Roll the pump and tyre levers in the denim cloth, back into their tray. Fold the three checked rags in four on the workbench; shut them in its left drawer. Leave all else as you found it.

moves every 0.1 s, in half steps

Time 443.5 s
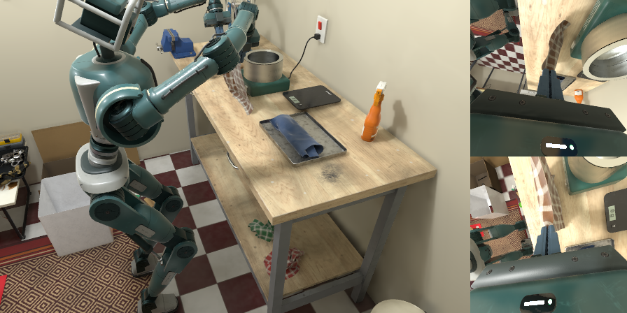C538 R501638577488593535594500534002e488596485 L483638626518587454594499535002e401609640

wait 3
R499500499 L496500498
R494500497 L492500497
R486500494 L486498494
R479500492 L482498493
R475500491 L476500492
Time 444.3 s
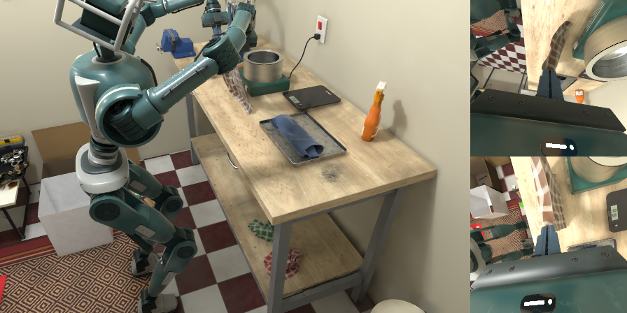C538 R498638576488593535594499534002e488594483 L480638625518587454594499535002e398610640

R475500491 L472500491
R473500490 L472500491
R473500490 L473500490
R473500490 L473502490
R472504491 L473504490
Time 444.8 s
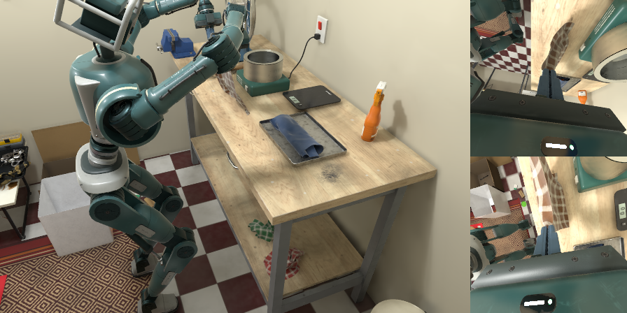C538 R491638573488593535594499534002e488592479 L473638623518587454594499535002e391613642

R475506491 L475504491
R478506491 L476506492
R478508491 L478508491
R478508491 L478510491
R479508492 L479510492
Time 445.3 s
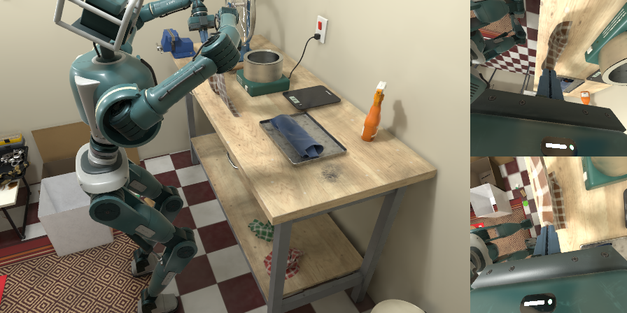C538 R484640571488593535594499534002e488590476 L466640620518587454594499535002e384616643

R480510494 L479510492
R480512494 L480510494
R483510494 L483508494
R489506494 L487506495
R494504497 L493502498
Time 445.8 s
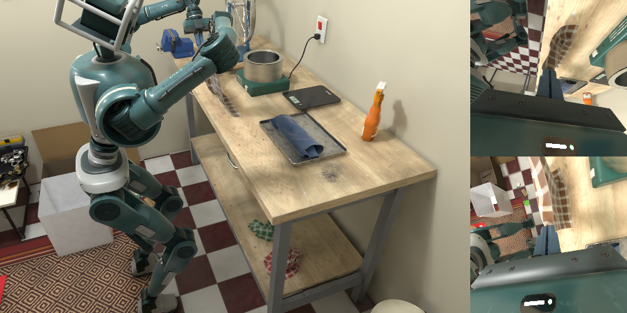C538 R479643569487593535594500534002e488590474 L461643618518587454594499535002e380618643

R497502500
L499500499
hold
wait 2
R501502501 L501502501
R504504502 L506504503
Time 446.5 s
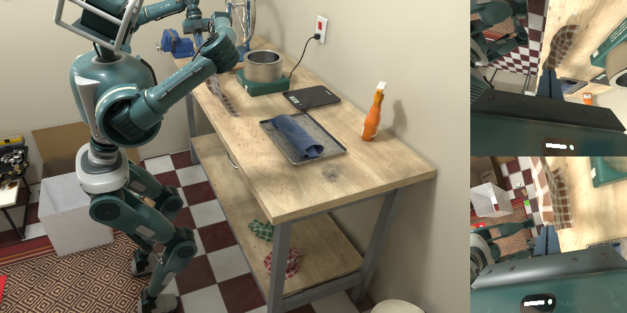C538 R479643569487593535594500534002e489590474 L461643618518587454594499535002e379619643

R508506503 L510508504e507492499
R511510503e498500504 L513512505e507492499
R513514505 L514514506
R513514507 L515516507
R515516507 L517516509
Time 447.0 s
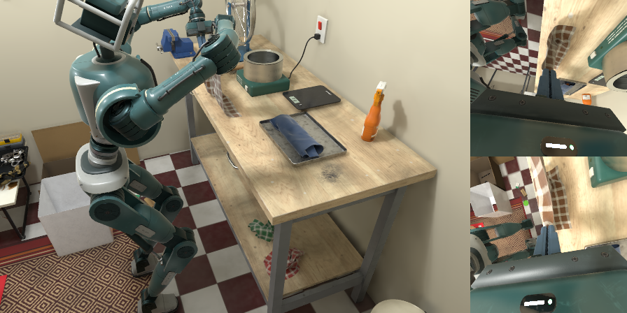C538 R482646570487593535594500534002e489591476 L464646620518587453594499535002e382618643

R515514507 L518516507
R514514506 L518516507
R514516506 L515516507
R517514506 L515516507
R515514507 L518516507
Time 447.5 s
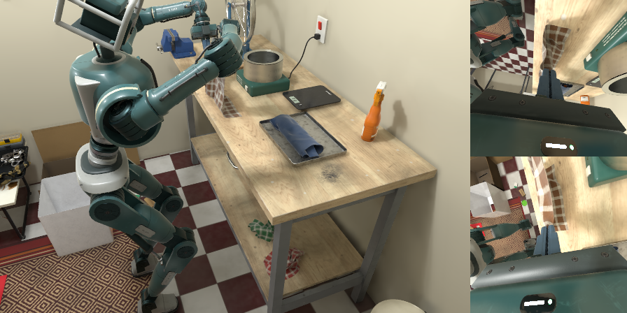C538 R486650572487593535594500534002e490594478 L469651622518587454594499534002e385617643

R514514506 L517514506
R510512504 L511512506
R508506503 L507510504
R506504503 L506504503
L504500502
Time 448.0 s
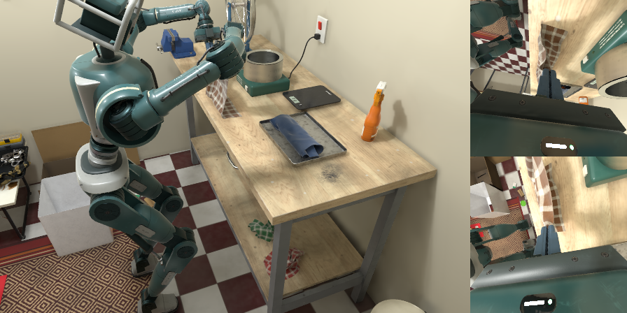C538 R489653573487593535594500534002e491596479 L472654623518587454594500535002e388617643

hold
L500500500
hold
hold
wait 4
R499504499 L499504499
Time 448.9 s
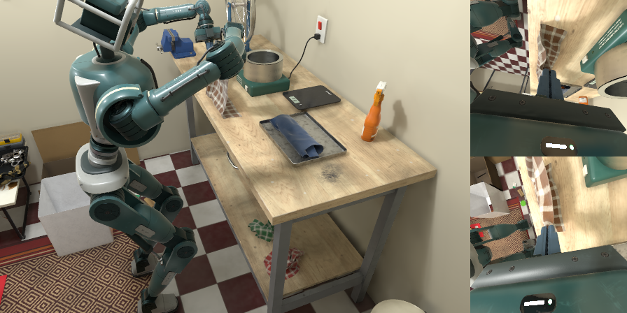C538 R489653573487593535594500534002e491596479 L472654623518587454594499535002e388617643

R497508497 L497508497
R494516494 L494514494
R493522493 L492520491
R493528490 L487524490
R490530490 L487526490
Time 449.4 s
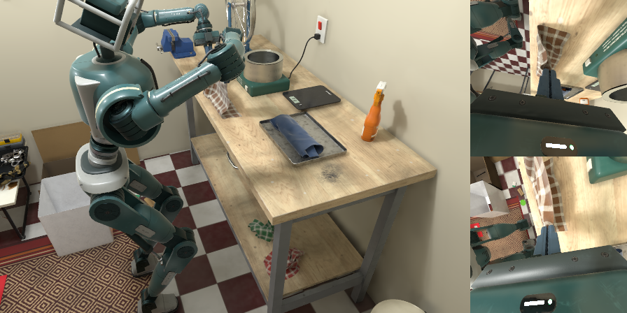C538 R487658572487593535594500534002e492598477 L470658621518587454594499535002e386619644

R490530490 L489528488
R492530489 L488528487
R490530487 L488528487
R492530489499500499500 L489528488
R497532491 L493530490501502501500
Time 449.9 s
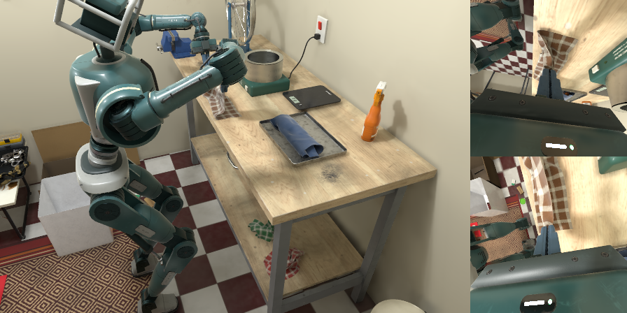C538 R485666568488593535594500534002e493600476 L467666618518587454594499535002e382622644

R503532494496500498500 L502530493501504501500
R513530496493500498500 L510530496504506502500e518490499
R518528499492500497500 L517528500507508502500e524490499
R520528500492500497500 L520524500507508502500e530494499
R521526502492502497500 L520526500504508502500
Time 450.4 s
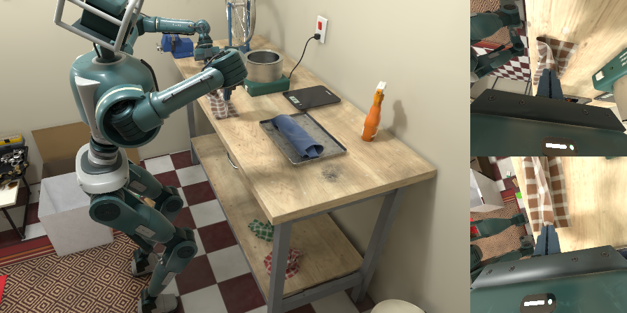C538 R487674568489595530594500535002e494603479 L469673617514589456596500530002e387621644

R521524502493502496500 L518526502504506502500
R518524502 L516526502
R514524500499500499500 L513522502
R513522502 L510522502501502499500
R510522502e500506508 L510522502
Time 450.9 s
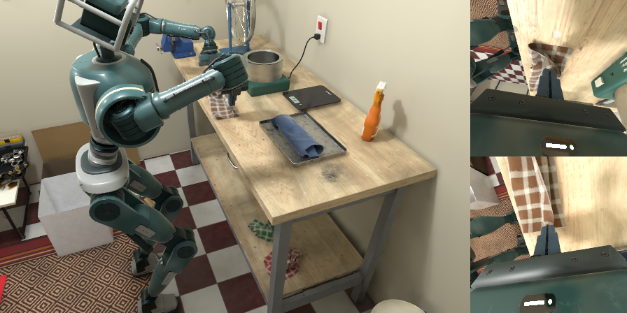C538 R493681568491596526594499534002e495607482 L474681618512590458597499526002e393622643

R510522502 L510522502500500500500
R508520503 L510520502
R507520502 L508518500
R507514502 L506512500
R506508500 L503508500
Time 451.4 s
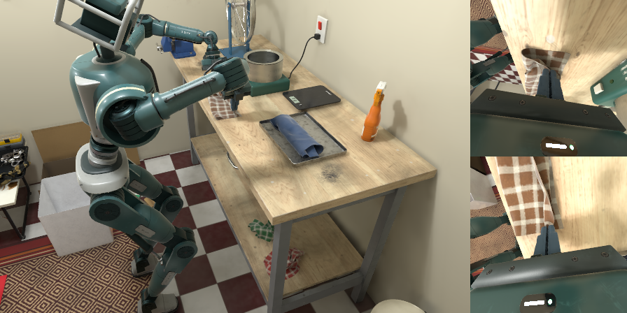C538 R495687569491596526594499534002e495609483 L476686618512590458597500526002e396623643

hold
hold
hold
R497494500 L499494501
R496490498 L497488500499498499500
R493482498 L493478498496496498500
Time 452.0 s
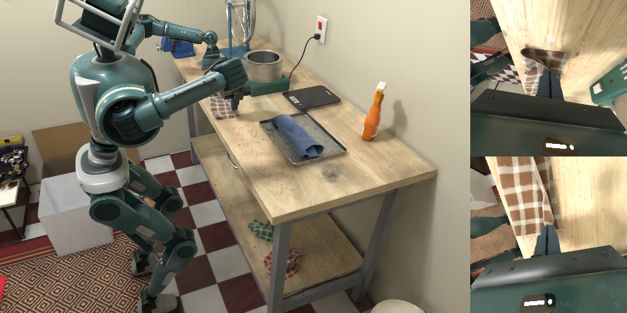C538 R495686569491596526594499534002e495609483 L477685618512590458597499526002e395623643

R490474496501500501500 L489468497494496500500
R487466495 L487462495494496500500
R487464495501500501500 L487460495493496498500
R487466495501500501500 L486458497493494498500
R485466495503500500500 L486458497493494498500
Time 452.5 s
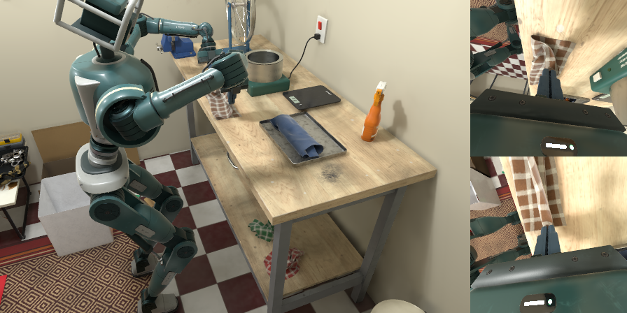C538 R492677567491596527594500534002e494604480 L473675617516587453595500531002e389622644

R480466494503500500500 L485460495494496497500
R479468492501500501500 L480462494493496498500
R473472490 L473466492492496497500
R468476489 L468472489492500497500
R463480488 L463476488493500498500
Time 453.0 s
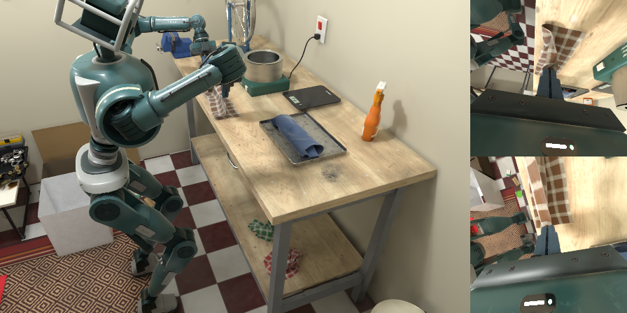C538 R485669565490595529594499534002e493598476 L466665615520583448594499534002e380623644

R463482488 L463478488493500498500
R463484488 L462480486492500497500
R463486488 L462484486492500497500
R465494487e490480493 L463494488
R469504488e490482496 L466504488497502500500
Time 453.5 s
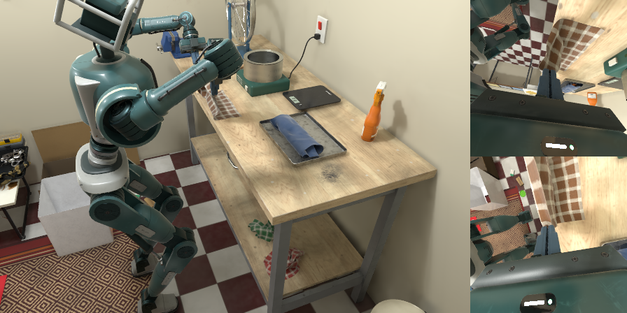C538 R475665562490595529594499534002e490593474 L456660611522579443594499535002e370627643

R472514488 L471512489
R475516491 L472518491
R475518491 L472520491
R475518491 L473520490
R478518491 L475520491
